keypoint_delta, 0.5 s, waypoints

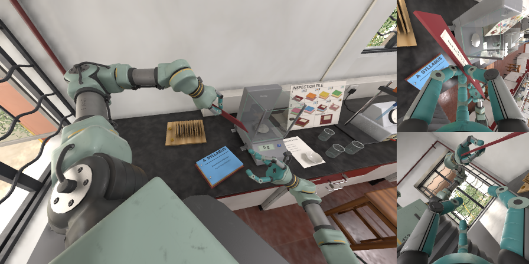R 224 436 286, -83 -47 30, -44 89 15, 69, tips 0 -8 147, 50 31 146, -51 30 147. L 88 340 477, 60 73 32, 58 -67 46, 0, tips 0 10 146, 5 -4 146, -6 -4 145. Base. Head 43 45. Camera 1529, 0 71 70, 100 0 0

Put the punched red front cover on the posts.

R500500500497505501502498499t500500500i500499500m500500500 L450518458560448387527493405t500476485i474516476m527517477 B500500499
